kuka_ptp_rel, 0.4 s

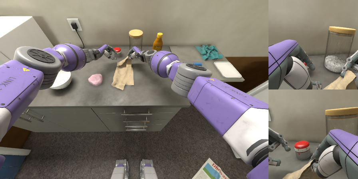R joints 75 3 -81 24 -30 14 143, 695 46 968, 20 69 -70, 96 2 29, 0, tips 9 44 121, 17 51 124, 6 45 63, -10 43 56. L joints 88 20 -131 31 49 29 108, 700 135 980, 22 -69 -69, -96 -1 -29, 17, tips 15 -25 124, 15 -69 125, 7 -44 74, -10 -40 66. Torso joints 526. Base. Head 0 54. Camera 93 0 1412, 58 0 -81, 0 -100 0

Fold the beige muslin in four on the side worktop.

R: PTP_REL {A1 0.07, A2 0.26, A3 -0.26, A4 0.51, A5 -0.08, A6 -0.24, A7 0.36}
L: PTP_REL {A1 4.82, A2 8.38, A3 4.73, A4 12.31, A5 -7.03, A6 -4.19, A7 -0.46}
L: GRIP(24.4)
L: SET_thumb({thumb_x -0.1, thumb_y 3.0, thumb_z 0.0})
L: SET_index({index_x 0.1, index_y -3.5, index_z 0.0})
